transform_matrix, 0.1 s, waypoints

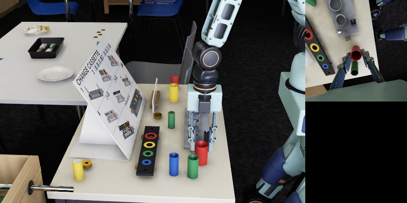R 354 110 869, 1 1 -100, -100 1 -1, 38. Base. Camera 408 1173 1548, 8 -89 -45, -100 -8 -2
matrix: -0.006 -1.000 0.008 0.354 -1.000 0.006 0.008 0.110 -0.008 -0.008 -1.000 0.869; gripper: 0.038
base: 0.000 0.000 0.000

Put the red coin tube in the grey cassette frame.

matrix: 0.001 -1.000 0.006 0.354 -1.000 -0.001 -0.003 0.110 0.003 -0.006 -1.000 0.889; gripper: 0.033
